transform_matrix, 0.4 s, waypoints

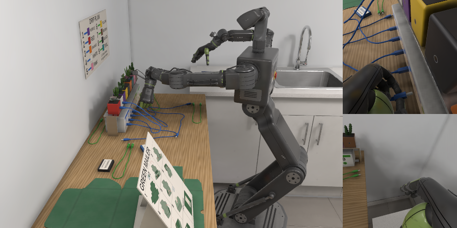R 431 -299 198, 11 41 -91, 96 -27 0, 96, tips 15 -12 123, 21 106 124, 4 106 125, -13 107 122, -28 104 102. L 634 178 21, 43 2 -90, 47 -86 20, 1, tips 17 -35 106, 19 -56 107, 7 -45 63, -10 -43 56, -22 -42 51. Base. Camera -227 1676 764, 37 -83 -41, -92 -40 -1
right matrix: 0.244 0.963 0.113 0.431 0.872 -0.269 0.409 -0.299 0.425 -0.001 -0.905 0.198; gripper: 0.096; thumb: 0.015 -0.012 0.123; index: 0.021 0.106 0.124; middle: 0.004 0.106 0.125; ring: -0.013 0.107 0.122; little: -0.028 0.104 0.102
left matrix: 0.772 0.465 0.432 0.634 0.506 -0.862 0.024 0.178 0.384 0.200 -0.901 0.021; gripper: 0.001; thumb: 0.017 -0.035 0.106; index: 0.019 -0.056 0.107; middle: 0.007 -0.045 0.063; ring: -0.010 -0.043 0.056; little: -0.022 -0.042 0.051
base: 0.000 0.000 0.000

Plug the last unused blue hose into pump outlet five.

right matrix: 0.243 0.963 0.114 0.430 0.872 -0.269 0.410 -0.300 0.426 0.000 -0.905 0.198
left matrix: 0.775 0.455 0.440 0.632 0.496 -0.868 0.023 0.177 0.392 0.200 -0.898 0.023; gripper: 0.000; thumb: 0.018 -0.045 0.100; index: 0.020 -0.046 0.102; middle: 0.007 -0.045 0.062; little: -0.021 -0.041 0.051
